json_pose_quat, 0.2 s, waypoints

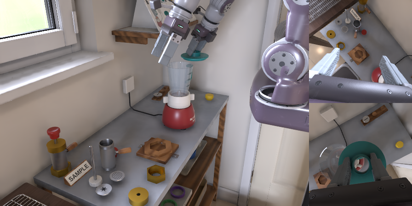R 416 -123 320, 48 -17 -86, -32 -95 1, 46. L 418 195 369, 35 28 -89, 63 -77 1, 94. Base. Camera 63 918 575, 42 -81 -41, -89 -46 -2
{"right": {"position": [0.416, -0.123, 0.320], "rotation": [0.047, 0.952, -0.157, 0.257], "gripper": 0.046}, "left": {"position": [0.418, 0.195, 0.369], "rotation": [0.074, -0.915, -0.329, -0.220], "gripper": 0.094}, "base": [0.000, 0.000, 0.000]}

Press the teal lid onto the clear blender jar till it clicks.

{"right": {"position": [0.422, -0.112, 0.319], "gripper": 0.036}}
